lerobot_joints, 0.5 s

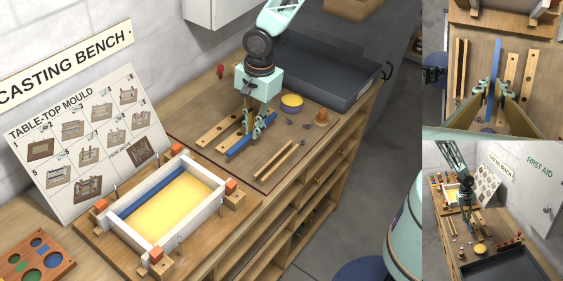R joints -14 30 124 -1 25 105, 623 144 85, 1 0 -100, 100 -1 1, 14. Torso joints 131. Camera 85 977 996, 47 -54 -70, -76 -65 0
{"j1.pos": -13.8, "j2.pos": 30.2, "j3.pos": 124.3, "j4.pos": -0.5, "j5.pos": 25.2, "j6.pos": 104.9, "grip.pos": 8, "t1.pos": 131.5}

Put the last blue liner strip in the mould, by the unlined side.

{"j1.pos": -23.6, "j2.pos": 27.7, "j3.pos": 118.6, "j4.pos": 0.2, "j5.pos": 33.8, "j6.pos": 114.5, "grip.pos": 5, "t1.pos": 131.4}
